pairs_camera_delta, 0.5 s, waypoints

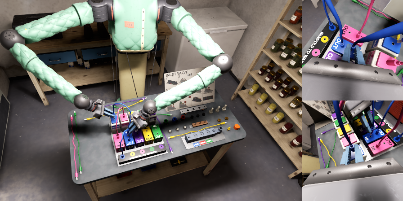R -245 89 1263, 75 40 53, 5 76 -64, 13. L -139 192 1260, -64 72 26, -54 -67 51, 13. Base. Camera 1210, 8 -65 -76

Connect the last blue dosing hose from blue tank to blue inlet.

R: position x=-1 y=+4 z=+5 rotation rx=+0.0 ry=+0.7 rz=-0.6 grip=-13 | L: position x=-1 y=+5 z=+5 rotation rx=-0.4 ry=-0.5 rz=+0.3 grip=-13 | base forward=+0 left=+0 turn_left=+0.0
